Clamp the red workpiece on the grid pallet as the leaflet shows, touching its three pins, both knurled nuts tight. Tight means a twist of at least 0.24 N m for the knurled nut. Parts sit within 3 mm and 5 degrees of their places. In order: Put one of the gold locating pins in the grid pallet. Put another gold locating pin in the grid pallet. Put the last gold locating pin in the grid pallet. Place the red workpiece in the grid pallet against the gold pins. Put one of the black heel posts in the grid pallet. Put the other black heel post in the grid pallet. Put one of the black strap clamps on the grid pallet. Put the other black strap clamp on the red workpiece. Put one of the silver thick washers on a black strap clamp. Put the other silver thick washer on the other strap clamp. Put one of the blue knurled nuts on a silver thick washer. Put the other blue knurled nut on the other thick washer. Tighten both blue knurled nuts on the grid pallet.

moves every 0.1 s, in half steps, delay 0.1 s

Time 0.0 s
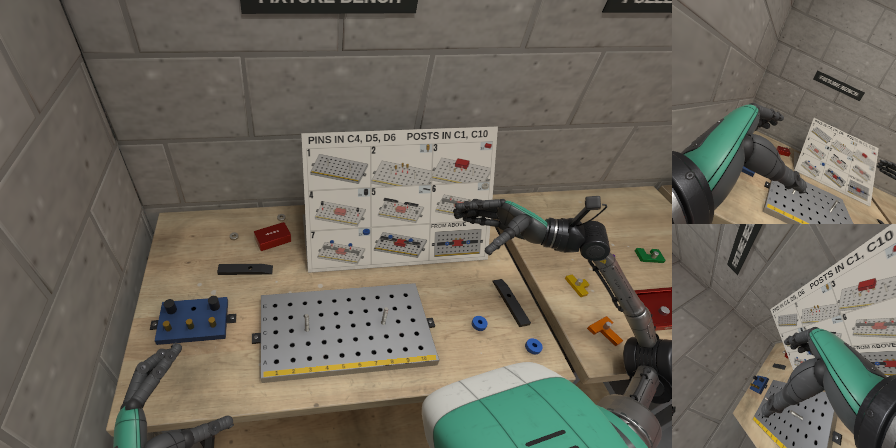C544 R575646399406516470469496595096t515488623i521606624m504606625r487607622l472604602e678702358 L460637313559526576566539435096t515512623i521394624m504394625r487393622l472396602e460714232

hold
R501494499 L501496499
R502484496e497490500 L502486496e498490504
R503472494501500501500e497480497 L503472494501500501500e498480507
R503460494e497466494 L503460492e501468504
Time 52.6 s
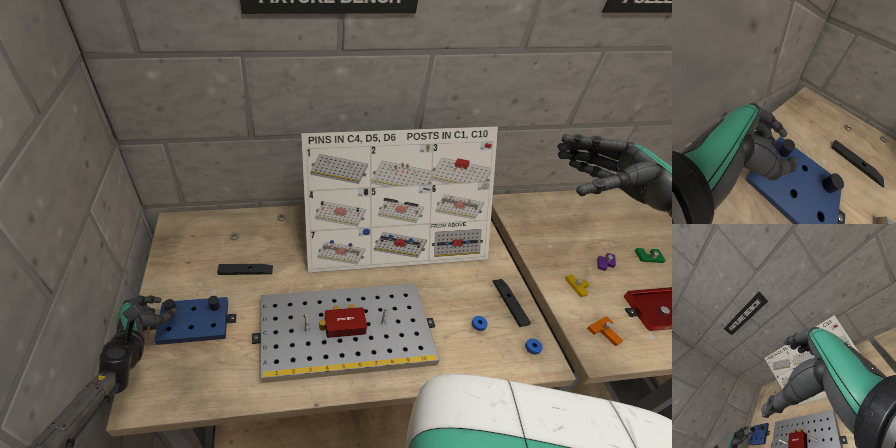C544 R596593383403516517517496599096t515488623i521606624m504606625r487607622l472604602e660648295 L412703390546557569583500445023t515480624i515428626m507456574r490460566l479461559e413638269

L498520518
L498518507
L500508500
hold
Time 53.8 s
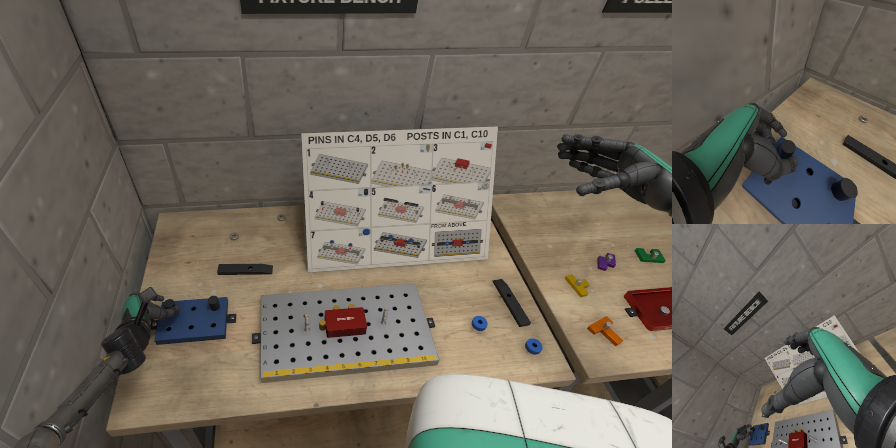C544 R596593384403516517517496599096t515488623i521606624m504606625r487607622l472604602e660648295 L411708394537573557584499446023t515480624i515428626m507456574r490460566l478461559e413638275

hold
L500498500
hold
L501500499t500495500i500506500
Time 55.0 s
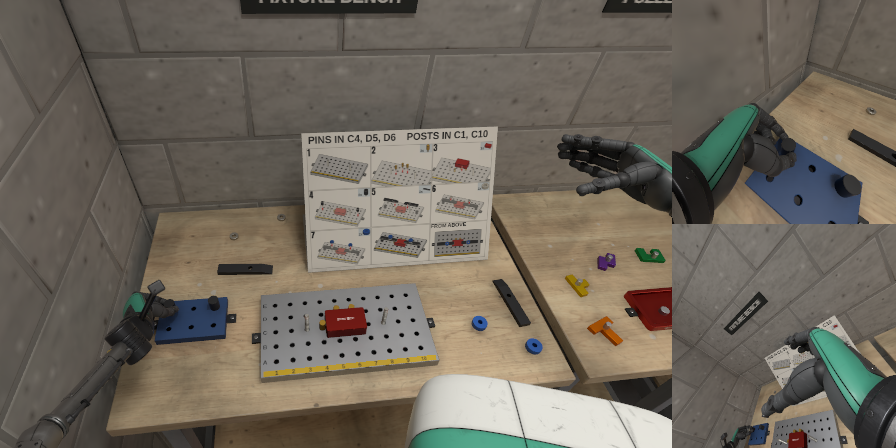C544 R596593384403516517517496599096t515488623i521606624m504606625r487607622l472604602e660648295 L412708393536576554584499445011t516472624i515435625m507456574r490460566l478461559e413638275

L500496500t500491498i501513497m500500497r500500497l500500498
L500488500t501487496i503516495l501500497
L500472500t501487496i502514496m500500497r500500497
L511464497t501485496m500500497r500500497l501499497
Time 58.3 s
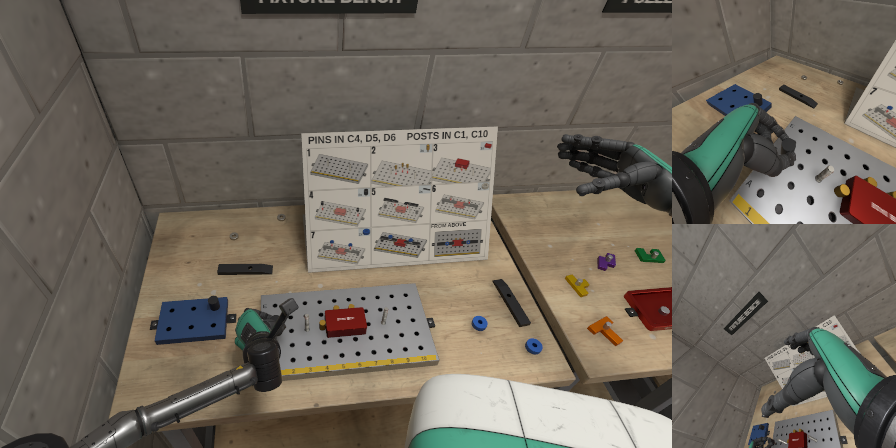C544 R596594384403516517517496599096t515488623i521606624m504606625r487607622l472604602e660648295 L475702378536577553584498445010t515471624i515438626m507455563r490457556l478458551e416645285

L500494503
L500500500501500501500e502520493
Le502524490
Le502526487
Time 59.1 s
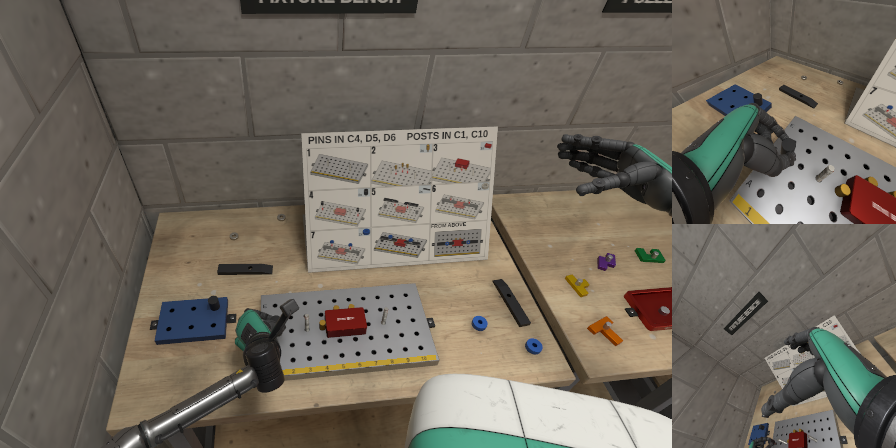C544 R596593384403516517516496599096t515488623i521606624m504606625r487607622l472604602e660648295 L475701378536576554584499445010t515471624i515438626m507455563r490457556l478458551e417655280

Le515556478
Le522564474
L501500499500500500500e530574468
Le539580468
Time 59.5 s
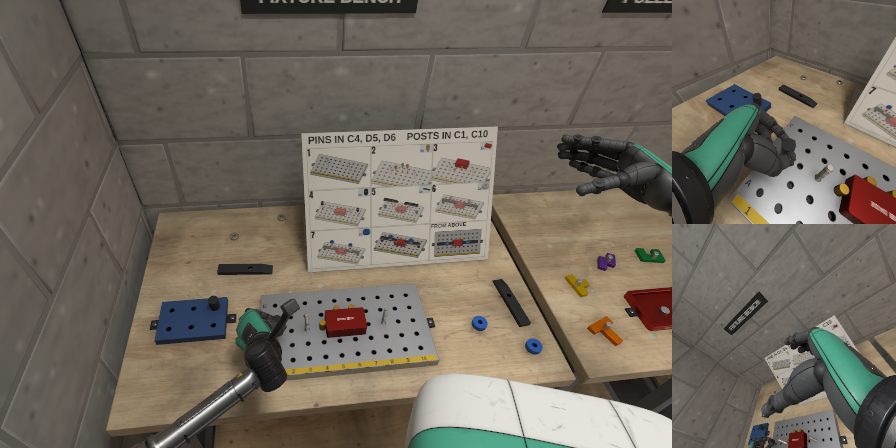C544 R596593384403516517516496599096t515488623i521606624m504606625r487607622l472604602e660648295 L475701378536576554584499445010t515471624i515438626m507455563r490457556l478458551e421668275

Le549582467
Le550574471
hold
hold
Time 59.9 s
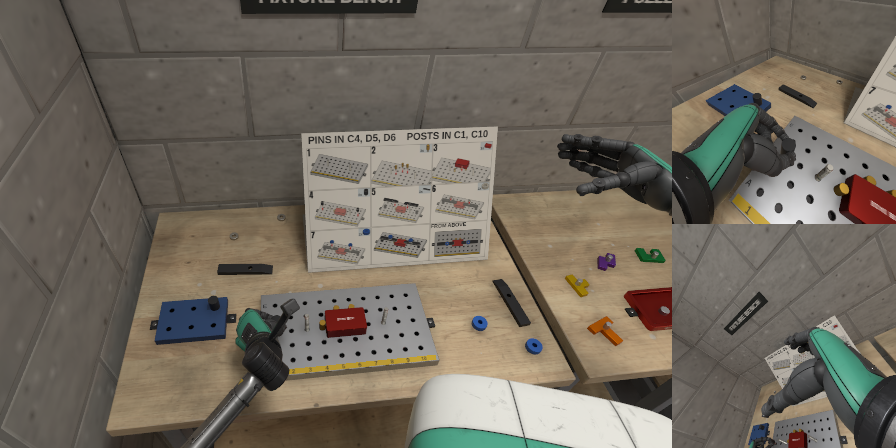C544 R596593384403516517516496599096t515488623i521606624m504606625r487607622l472604602e660648295 L475701378536576554584499445010t515471624i515438626m507455563r490457556l478458551e430682270

hold
L496500501503500500500
L492500500506500503500
L492504500
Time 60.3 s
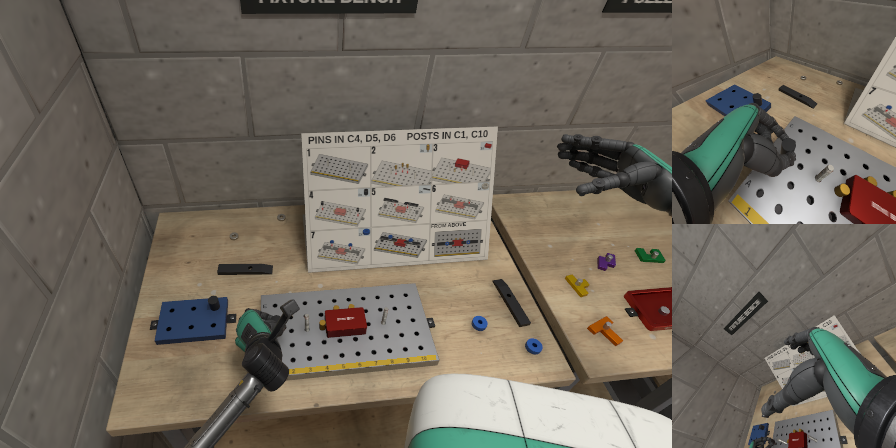C544 R596593384403516517517496599096t515488623i521606624m504606625r487607622l472604602e660648295 L474701378535576555584501445010t515471624i515438626m507455563r490457556l478458551e430682269

L499510499
L500510500
L500508500
L500506500
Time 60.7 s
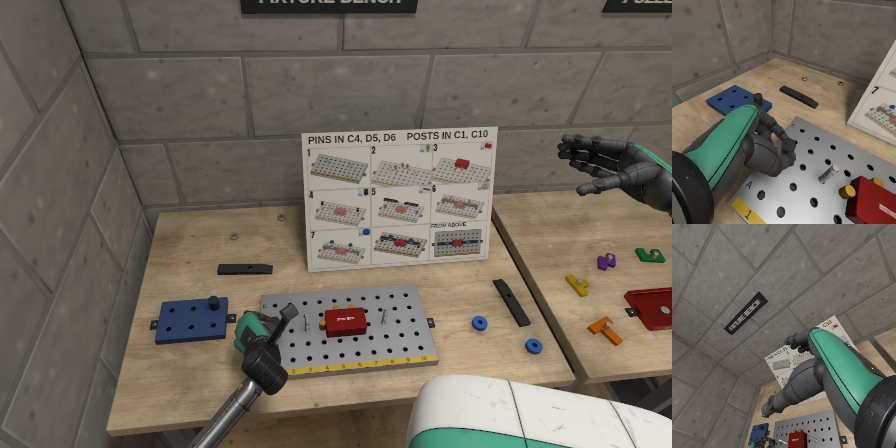C544 R596593384403516517517496599096t515488623i521606624m504606625r487607622l472604602e660648295 L473703378535575556584501445010t515471624i515438626m507455563r490457556l478458551e430682268

L501508499
L501510499
L500512500
L500512500
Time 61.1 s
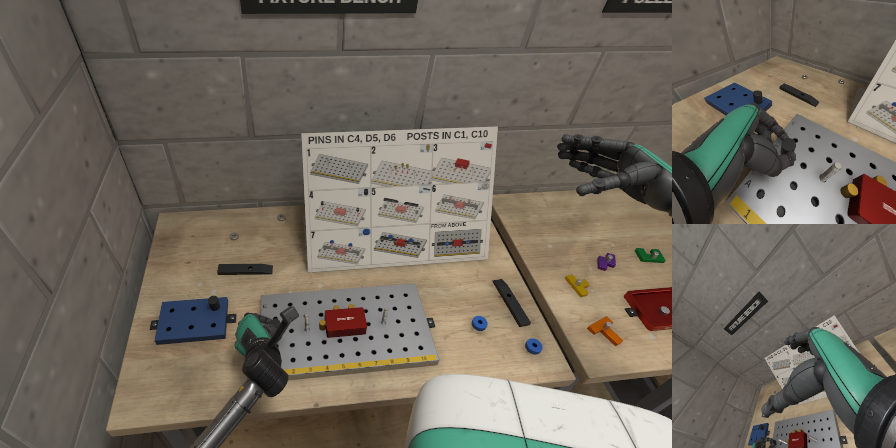C544 R596593384403516517517496599096t515488623i521606624m504606625r487607622l472604602e660648295 L474706378535575556584501445010t515471624i515438626m507455563r490457556l478458551e431683267

L499512499
hold
hold
hold
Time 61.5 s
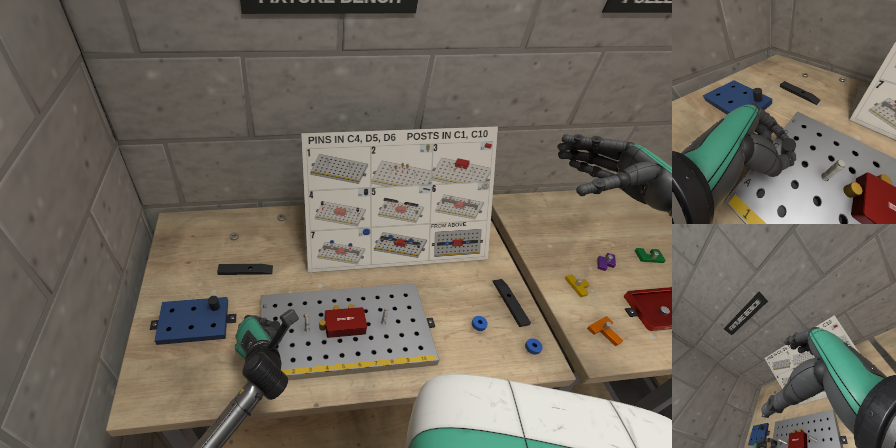C544 R596593384403516517517496599096t515488623i521606624m504606625r487607622l472604602e660648295 L473707378535575556584501445010t516471624i515438626m507455563r490457556l478458551e431683267

L503500500t502490498i502511497
L504500502500502500500t500497499i500504499
L504500502t500501500i500499500
L503498500t500501500i500499500
L500482500t500502500i500498500
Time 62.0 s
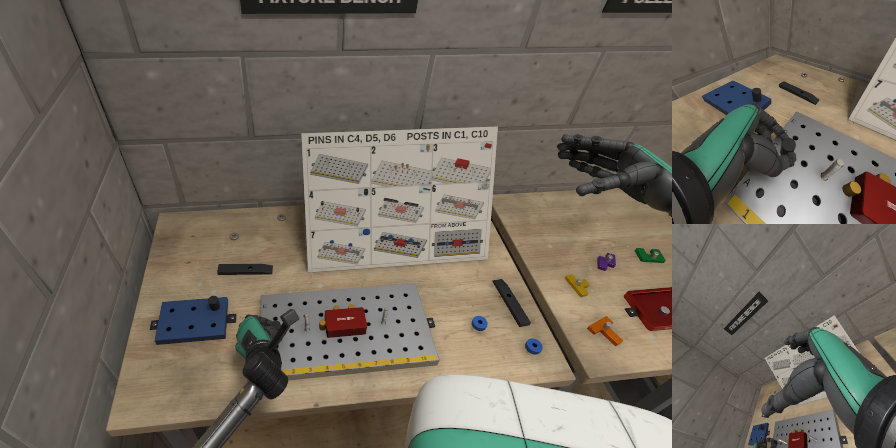C544 R596593384403516517516496599096t515488623i521606624m504606625r487607622l472604602e660648295 L474707378535575555583501445012t516472624i515436626m507455563r490457556l478458551e431683267

L493464501500498500500t500503500i500498500
L467464512t500506500i500493499m500500502r500501501l500501501
L440476527503500497500t500506500i500491499m500499504r500501502l500500503
L411490540503500494500t500504500i500493500m500501506r500502506l500501504e475468491
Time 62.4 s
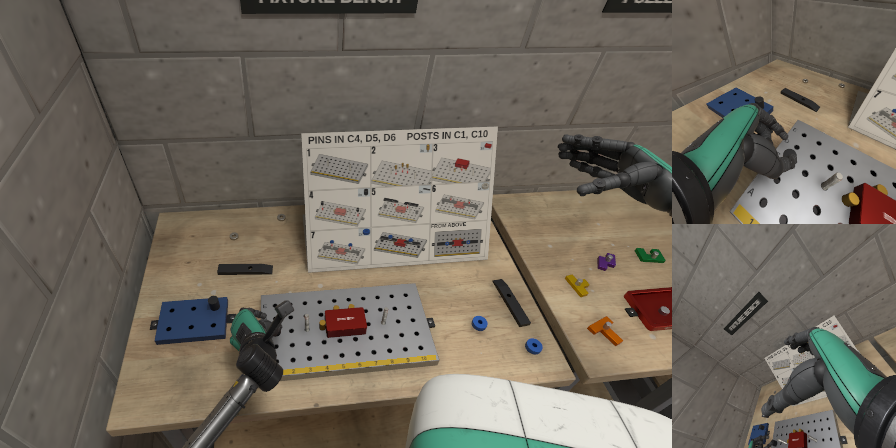C544 R596593384403516517517496599096t515488623i521606624m504606625r487607622l472604602e660648295 L468701381536575556584501445020t515478624i515430625m507455565r490458557l478459552e429680267

L393500547503500494500m499500506r500501504l501503504e475466494
L387502550506500494500m499501505r500503504l501502505e479468498
L390504547506500494500m500501505r500502503e482474504
L407512539504500496500m500500502r500501503e489482508
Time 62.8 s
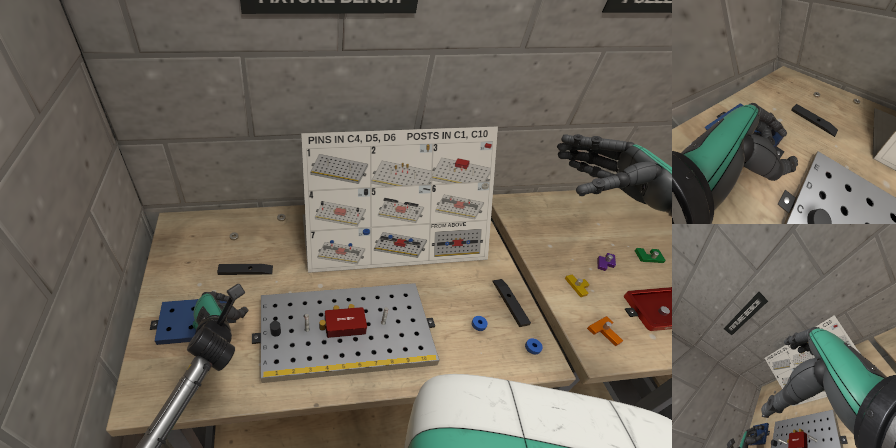C544 R596593384403516517517496599096t515488623i521606624m504606625r487607622l472604602e660648295 L445701391539571558583499445023t515479624i515427626m506456571r490461562l479461558e424673267

L433522528m500500502r500500502l500500502e496494510
L464532515503498500500m500500502e504506504
L487538504m500501501r500499502
L500526500m500501501
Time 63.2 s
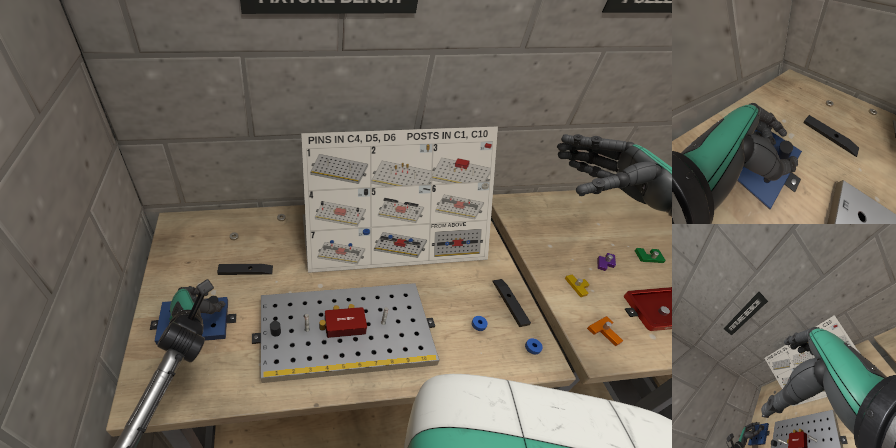C544 R596593384403516517517496599096t515488623i521606624m504606625r487607622l472604602e660648295 L436707395540570559584499445023t515479624i515427626m506456574r490461565l478461560e424673268

hold
L501500499
hold
Lt500498501i500504500
L497500500t500496501i500506500
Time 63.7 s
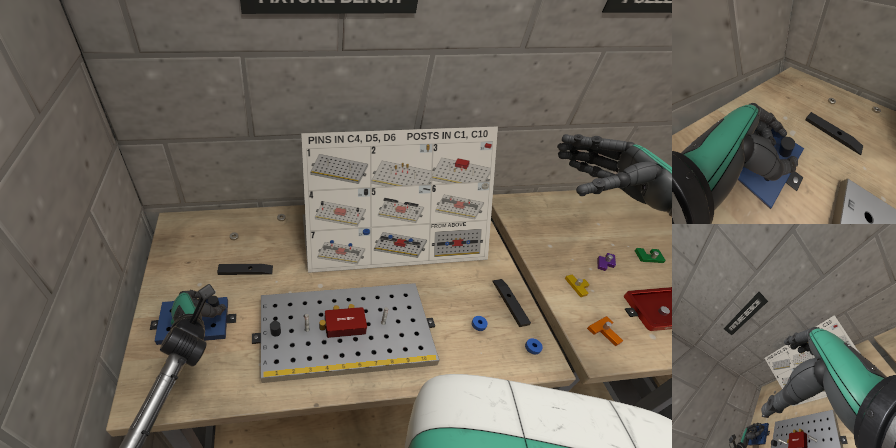C544 R596593384403516517517496599096t515488623i521606624m504606625r487607622l472604602e660648295 L436708395539570560584499445022t515479624i515427626m506457574r490460566l478461560e424674268

Lt500496500i500506500
L497500500t500494500i500506500
Lt500494500i500506500
Li500506500
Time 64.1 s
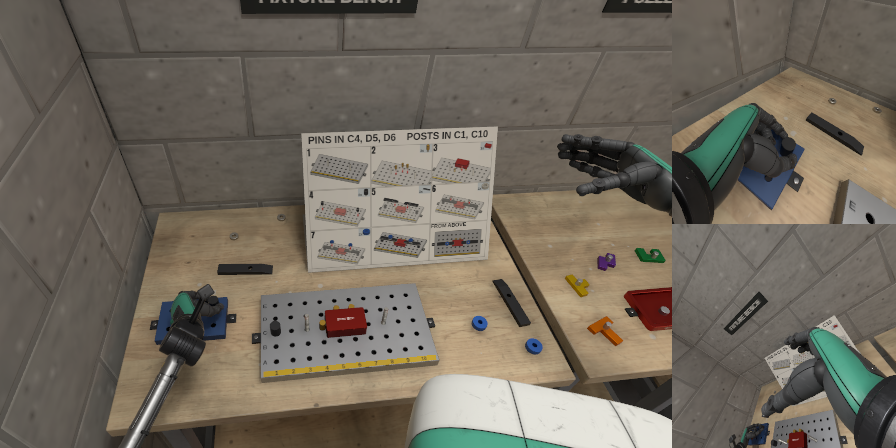C544 R596593384403516517517496599096t515488623i521606624m504606625r487607622l472604602e660648295 L436709395539570560584499445012t516473625i515435626m506457574r490460566l478461560e424674268

Lt499495500i500507500
Lt500497499i500504499
L500498500t500492497i501509497m500500499r500500499l501500499
L500498500t501486496i502513495m500500497r500500497l501500497
L500492500t501484495i502514495
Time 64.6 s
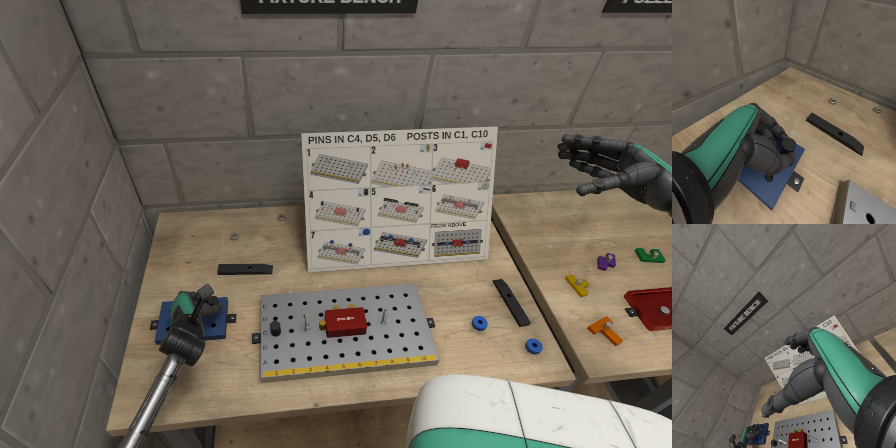C544 R596593384403516517517496599096t515488623i521606624m504606625r487607622l472604602e660648295 L436709395539570559584499445010t515472624i515438626m506457574r490460565l479461559e424674268

L500478500i502514495m500500497r500500497
L503464500500502500500m500500497r500500497l501500497
L511448500500504500500m500500497
L527442499500508500500t502485496m500500497r500500497
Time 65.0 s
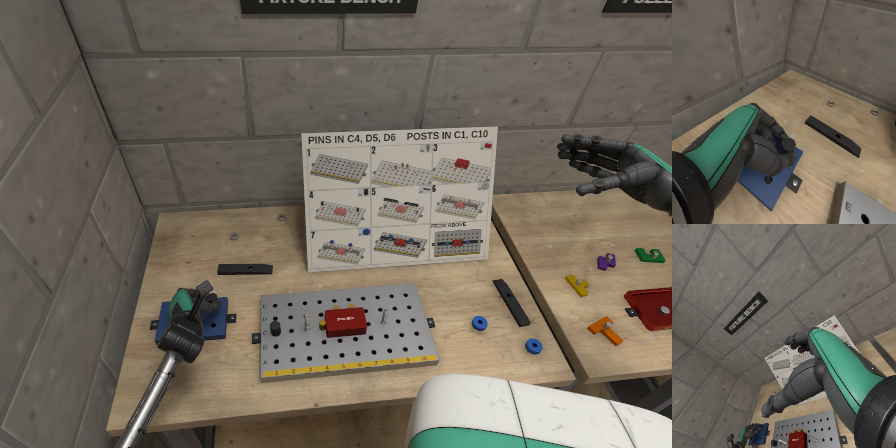C544 R596593384403516517517496599096t515488623i521606624m504606625r487607622l472604602e660648295 L436703395540570559583499445009t515471624i515438625m506456570r490460561l479461556e423671269

L568454496500520500500m500500497r500500497l500500498e486472508
L609474495500534500500e488476517
L629484496500540500500m500500497r500499498l500500498e494484525
L632484496501540499500e498490532
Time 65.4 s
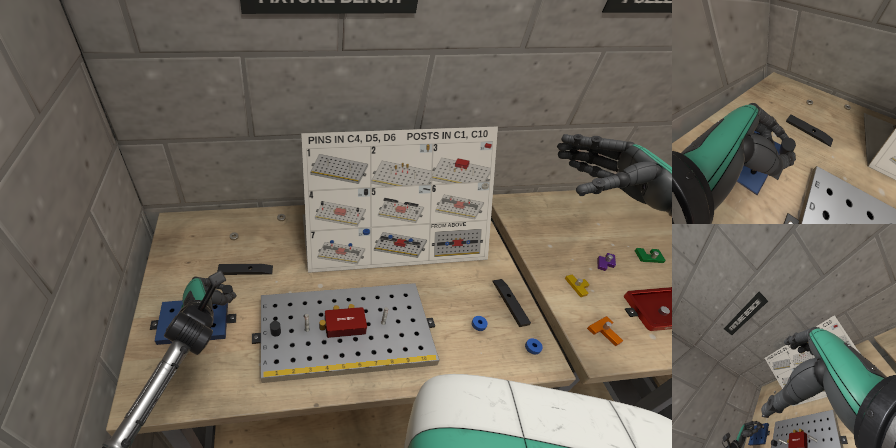C544 R596593384403516517517496599096t515488623i521606624m504606625r487607622l472604602e660648295 L453696394549570551572500431009t515471624i515438625m507456567r491460558l479461553e420667272

L633484494501542499500m500500497r499499499l500499499
L633486494500542500500
L634484496500542500500m500499498r499499499l500499499
L636484497501542499500
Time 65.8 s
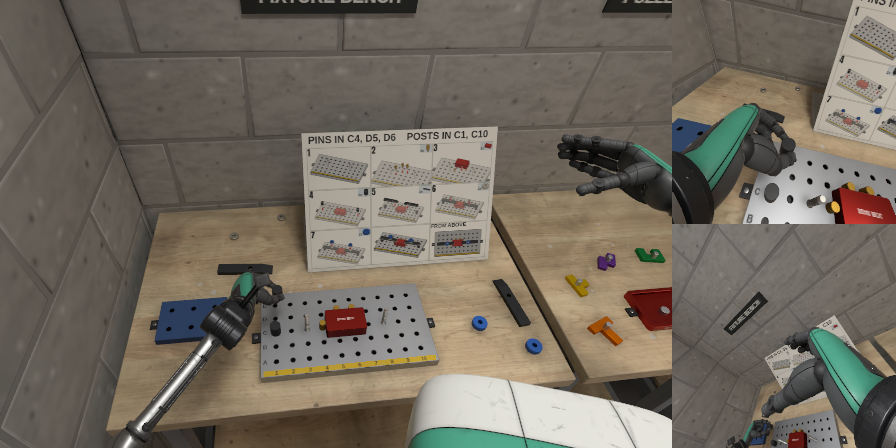C544 R596593384403516517517496599096t515488623i521606624m504606625r487607622l472604602e660648295 L481693393562570535549500413009t515471624i515438625m507456564r490459557l479460552e423669281

L636484497500542497500
L636484497501540499500r500499499l500499499
L636484497500540500500
L639484497500542500500
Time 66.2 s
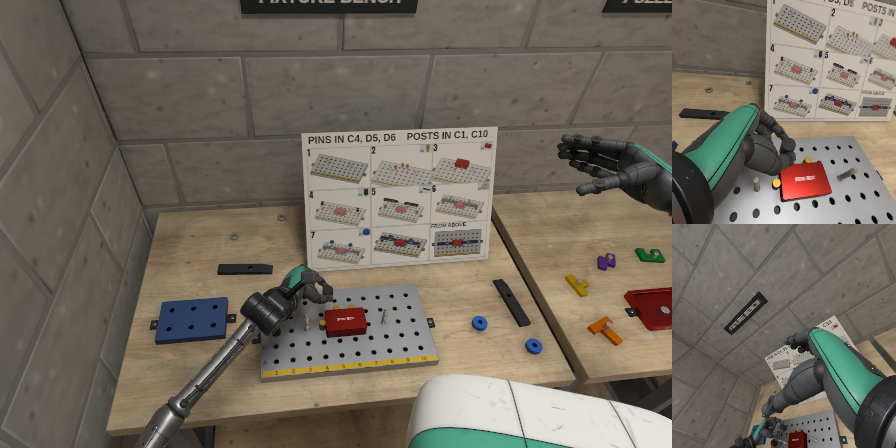C544 R596593384403516517517496599096t515488623i521606624m504606625r487607622l472604602e660648295 L510690391570570516522500402009t515471624i515438625m507455563r490458556l478459551e433677295

L639484497501542499500
L639486497501540499500
L630492497500540500500
L617506498500538500500
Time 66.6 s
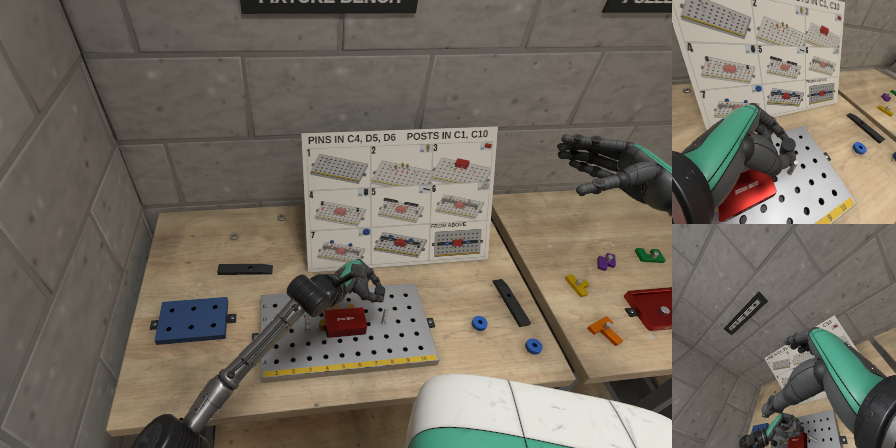C544 R596593384403516517517496599096t515488623i521606624m504606625r487607622l472604602e660648295 L539687390571570494492500400009t515471624i515438625m507455563r490458556l478459551e448680310

L581540498501526499500
L544570497e527518499
L514574497
L503556500
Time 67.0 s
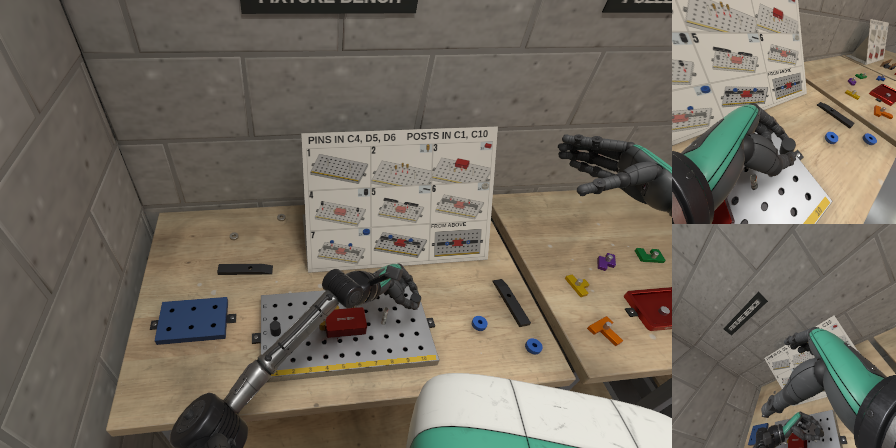C544 R596594384403516517517496599096t515488623i521606624m504606625r487607622l472604602e660648295 L554697389570570483477500403009t515471624i515438625m507455563r490458556l478459551e456683313

L500532500
L500510500
hold
hold
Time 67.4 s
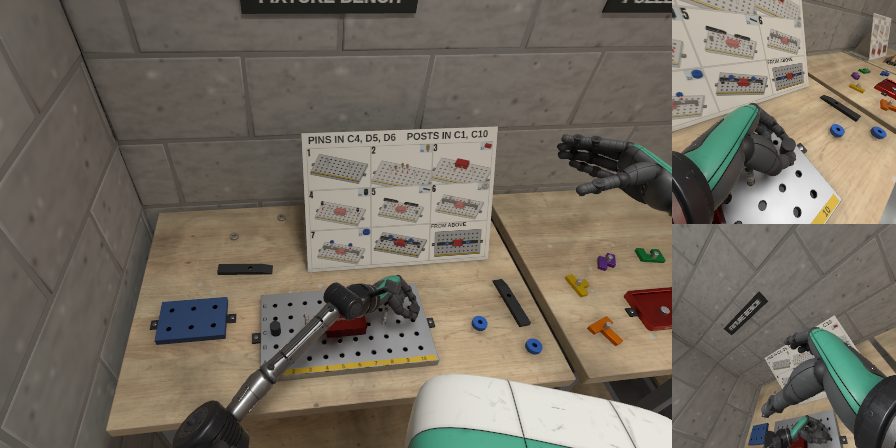C544 R596593384403516517517496599096t515488623i521606624m504606625r487607622l472604602e660648295 L554702389570570484477501403009t515471624i515438625m507455563r490458556l478459551e456685312

hold
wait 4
L504498496500500503500
L506498494498500504500
L506498494
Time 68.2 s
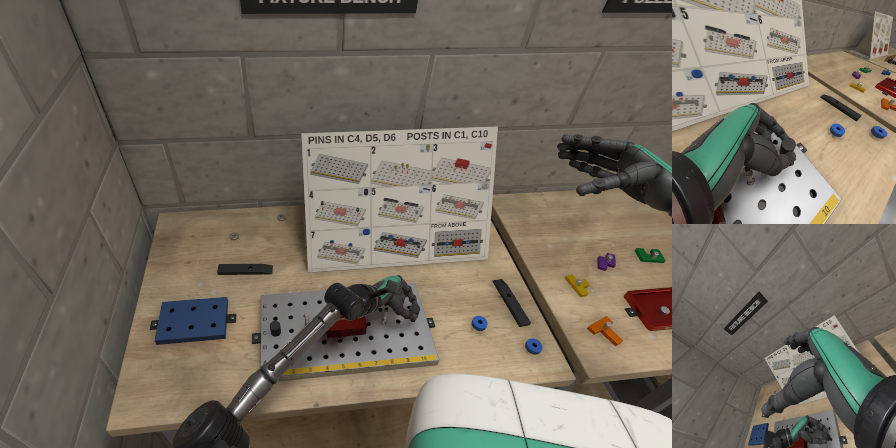C544 R596593384403516517517496599096t515488623i521606624m504606625r487607622l472604602e660648295 L554702389569571484477500403009t515471624i515438625m507455563r490458556l478459551e457685312

L503500497
L501504499
L500506500
L499506499
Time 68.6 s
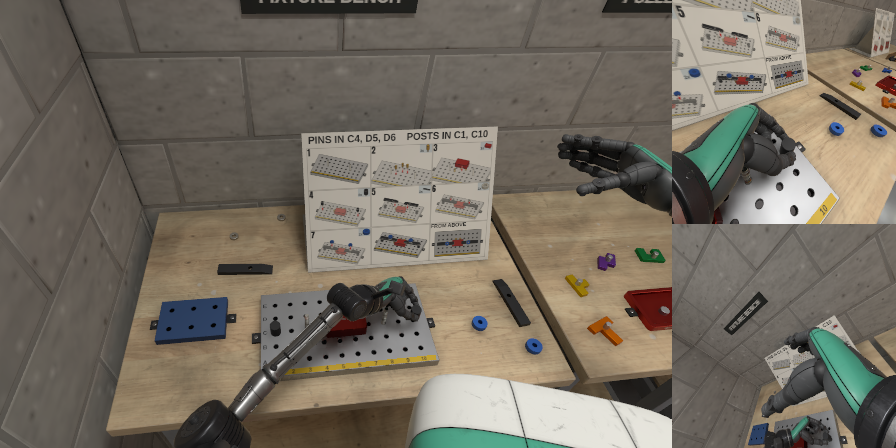C544 R596593384403516517517496599096t515488623i521606624m504606625r487607622l472604602e660648295 L555703389569571484477500403009t515471624i515438625m507455563r490458556l478459551e457685312

L499506499
L500510500
L500512500
L499514499
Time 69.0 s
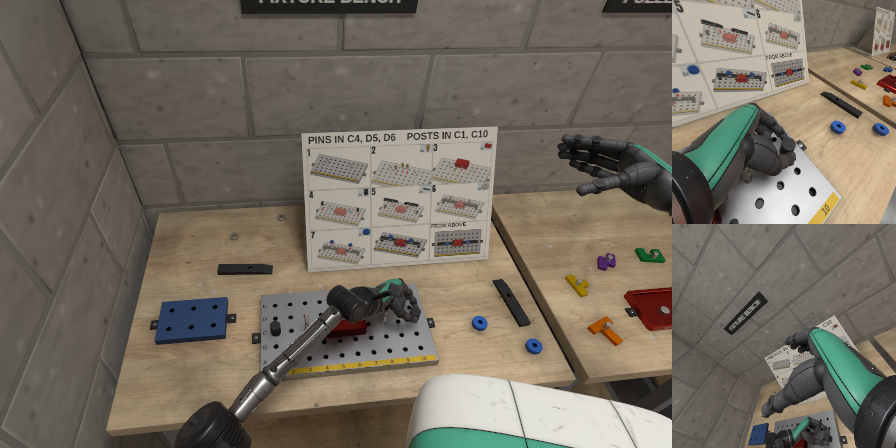C544 R596593384403516517517496599096t515488623i521606624m504606625r487607622l472604602e660648295 L555705389569571484477500403009t515471624i515438625m507455563r490458556l478459551e457685311

L499512499
hold
hold
hold
